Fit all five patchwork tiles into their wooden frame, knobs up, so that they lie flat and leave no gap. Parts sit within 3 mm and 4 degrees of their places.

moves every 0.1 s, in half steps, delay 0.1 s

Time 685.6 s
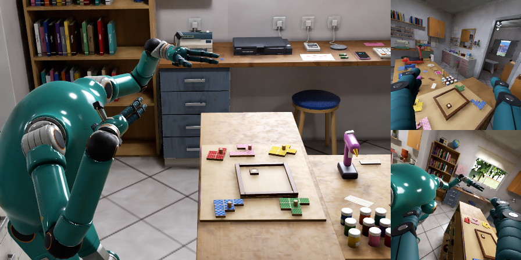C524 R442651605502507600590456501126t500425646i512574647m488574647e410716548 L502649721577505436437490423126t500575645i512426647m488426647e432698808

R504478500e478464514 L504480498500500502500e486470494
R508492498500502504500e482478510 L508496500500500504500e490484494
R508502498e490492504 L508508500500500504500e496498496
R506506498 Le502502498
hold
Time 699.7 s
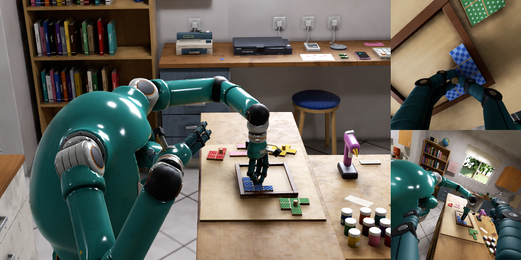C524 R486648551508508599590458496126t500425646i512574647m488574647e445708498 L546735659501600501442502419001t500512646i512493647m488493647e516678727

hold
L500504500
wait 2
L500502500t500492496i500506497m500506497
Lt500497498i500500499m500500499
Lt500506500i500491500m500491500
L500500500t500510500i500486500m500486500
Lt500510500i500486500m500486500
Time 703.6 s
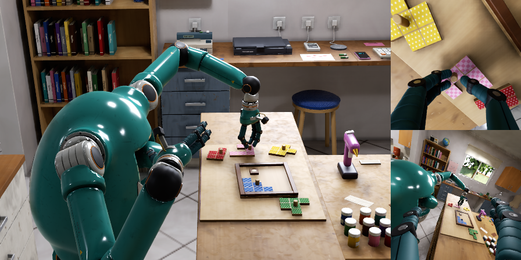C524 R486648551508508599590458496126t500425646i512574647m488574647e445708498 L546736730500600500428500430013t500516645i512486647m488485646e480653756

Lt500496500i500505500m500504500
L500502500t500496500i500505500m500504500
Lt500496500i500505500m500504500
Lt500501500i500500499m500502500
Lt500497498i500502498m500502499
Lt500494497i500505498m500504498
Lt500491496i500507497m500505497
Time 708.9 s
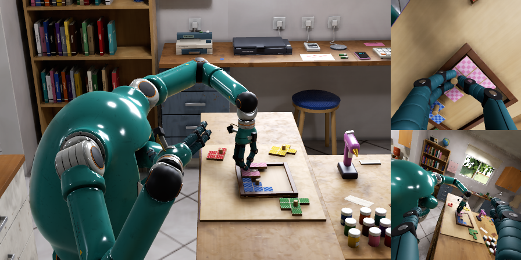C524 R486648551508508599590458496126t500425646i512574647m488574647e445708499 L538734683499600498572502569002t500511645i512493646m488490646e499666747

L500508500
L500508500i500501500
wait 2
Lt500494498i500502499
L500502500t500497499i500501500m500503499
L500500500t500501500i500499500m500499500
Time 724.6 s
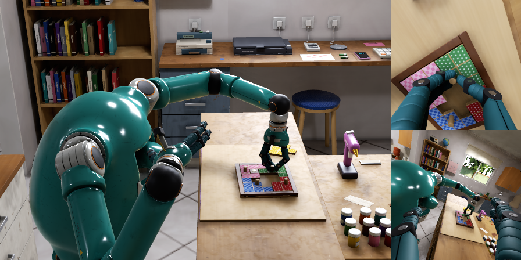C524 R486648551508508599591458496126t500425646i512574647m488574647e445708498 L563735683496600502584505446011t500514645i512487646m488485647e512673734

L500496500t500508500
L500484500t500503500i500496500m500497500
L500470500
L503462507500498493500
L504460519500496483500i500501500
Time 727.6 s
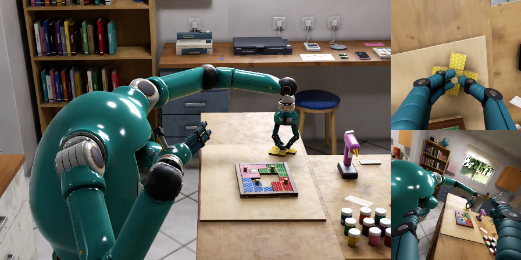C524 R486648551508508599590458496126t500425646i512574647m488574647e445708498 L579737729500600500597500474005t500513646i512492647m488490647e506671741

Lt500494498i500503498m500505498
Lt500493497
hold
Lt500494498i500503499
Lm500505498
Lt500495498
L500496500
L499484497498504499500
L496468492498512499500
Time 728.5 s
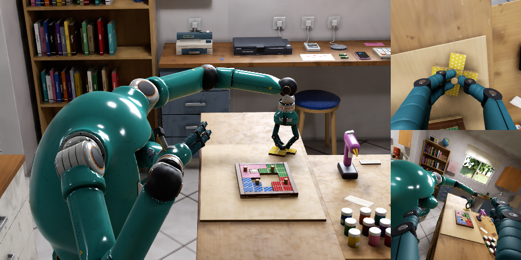C524 R486648551508508599590458496126t500425646i512574647m488574647e445708498 L579737729500600500597500474003t500511645i512492646m488490647e506671741

L490456479500526500500
L485452465500542500500
L482458456500556500500
L478468451500564500500
L476482447502568501500
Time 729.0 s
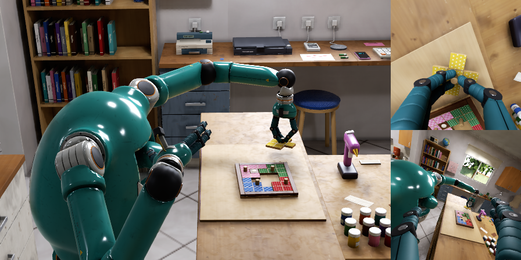C524 R486648551508508599590458496126t500425646i512574647m488574647e445708498 L576726721500600500581499441002t500511645i512492646m488490647e504666743

L477494448500566500500
L477500448500566500500
L477500448500568500500
L477500448500566500500
L477500448500566500500
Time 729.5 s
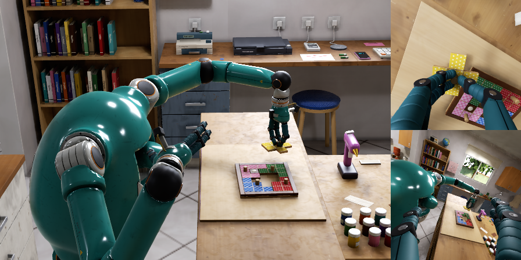C524 R486648551508508599590458496126t500425646i512574647m488574647e445708498 L569724707501600500530500405002t500511645i512492646m488490647e504666743

L477500448500568500500
L477500448500566500500
L479500446500566500500
L477500448500566500500
L477498448499566502500
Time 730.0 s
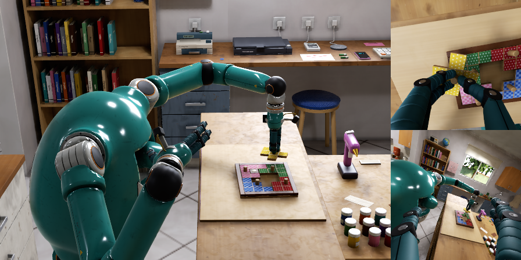C524 R486648551508508599590458496126t500425646i512574647m488574647e445708498 L563724692501600500468500405002t500511645i512492646m488490647e506667741

L477500448501566503500e516500484
L477500448500566500500
L477500448500566500500
L477502448500568500500
L477506448500566500500
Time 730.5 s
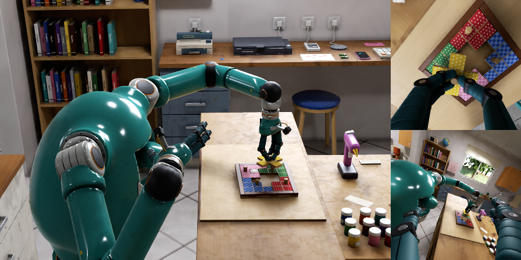C524 R486648551508508599590458496126t500425646i512574647m488574647e445708498 L557724678500600499418500443002t500511645i512492646m488490647e511668736

L480512455500558500500
L483520461500550500500
L489524473500534500500
L493524485500518500500
L498516496
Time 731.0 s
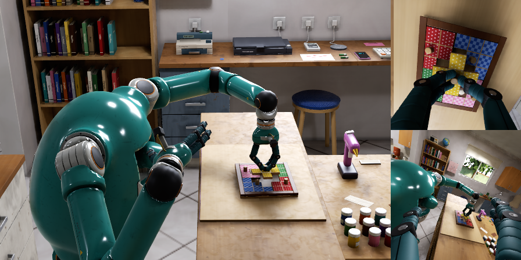C524 R486648551508508599590458496126t500425646i512574647m488574647e445708498 L553728668500600499401500483002t500511645i512492646m488490647e514671732

L500508500
hold
L500502500
hold
hold
hold
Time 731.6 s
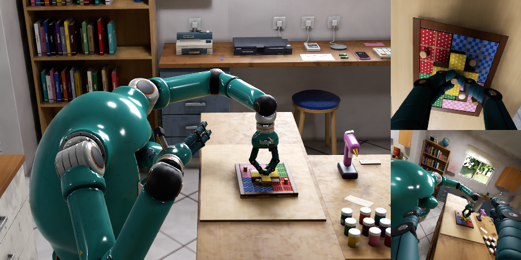C524 R486648551508508599590458496126t500425646i512574647m488574647e445708498 L553731668500600499401500485002t500511645i512492646m488490647e514673732

L502500497503502495500
L505500493506504492500
L503504495
L501508498
L500510500
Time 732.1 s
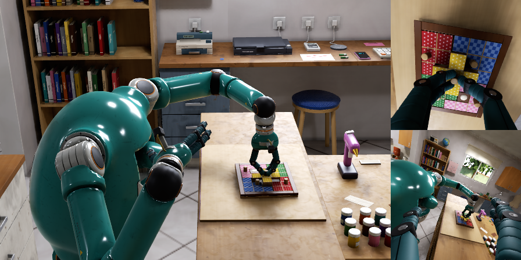C524 R486648551508508599590458496126t500425646i512574647m488574647e445708498 L553731667504600502401504487002t500511645i512492646m488490647e514673731

L500510500
L500510500
L500510500
L500510500
L500510500
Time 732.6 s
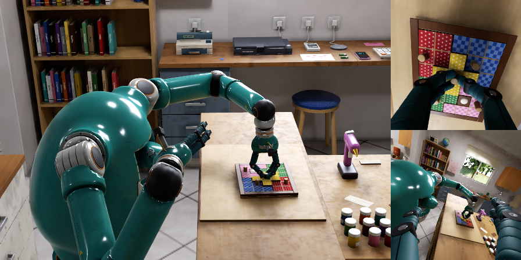C524 R486648551508508599590458496126t500425646i512574647m488574647e445708498 L553734667504600502401504487002t500511645i512492646m488490647e514674731

L500508500
hold
L500502500
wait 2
L500500500t500497499i500502499m500504499
Lt500499500i500501500m500501500
Lt500501500i500499500m500499500
Lt500502500i500497500m500498500
L500498500t500504500i500496500m500496500
L500496500t500505500i500494500m500495500
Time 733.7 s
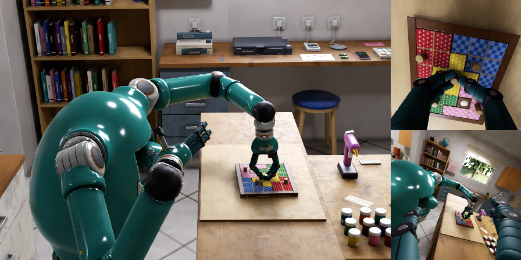C524 R486648551508508599591458496126t500425646i512574647m488574647e445708498 L553735667504600502401504487007t500513645i512490646m488488647e514675731

L500486500t500513500i500484500m500486499
L499472502t500520500i500478500m500480500
L499452502499500497500t500519500i500479500m500480500
L498438499499500494500m500487500
L496432499497500486500
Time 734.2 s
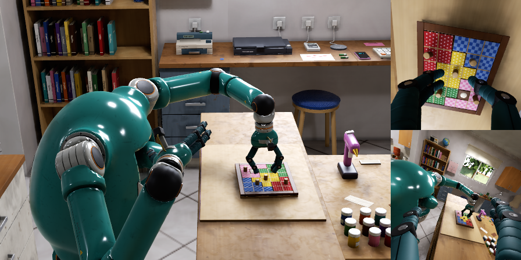C524 R486648551508508599590458496126t500425646i512574647m488574647e445708498 L553725667506600501401506487052t500535645i512467647m488466647e514670732

L492432502495500475500
L491438503494500462500
L488450504493500454500
L487462501492502455500
L488472499493502461500
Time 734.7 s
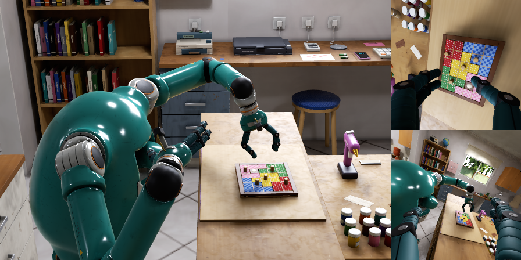C524 R486648551508508599590458496126t500425646i512574647m488574647e445708498 L551710667540592496409539486056t500537645i512464647m488464647e506662741

L493484500495500472500
L497494501497500483500
L500498500498500492500
hold
hold
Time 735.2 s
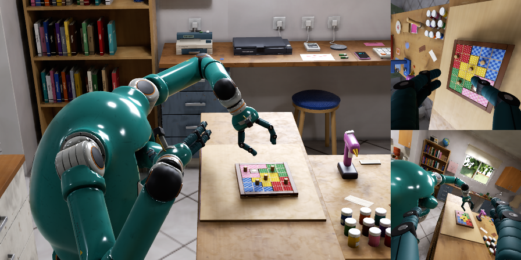C524 R486648551508508599590458496126t500425646i512574647m488574647e445708498 L551708667554584493416552485056t500537645i512464647m488464647e502661744

hold
hold
hold
hold
hold
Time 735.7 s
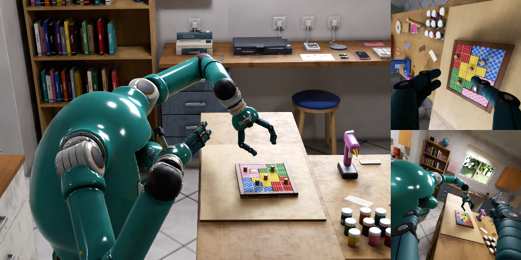C524 R486648551508508599590458496126t500425646i512574647m488574647e445708498 L551708667553584493416552485056t500537645i512464647m488464647e502661744

hold
hold
hold
hold
hold
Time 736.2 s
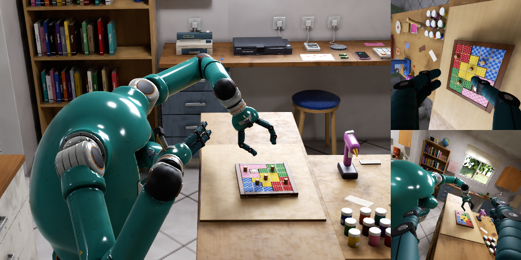C524 R486648551508508599590458496126t500425646i512574647m488574647e445708498 L551708667553584493416552485056t500537645i512464647m488464647e502661744

done
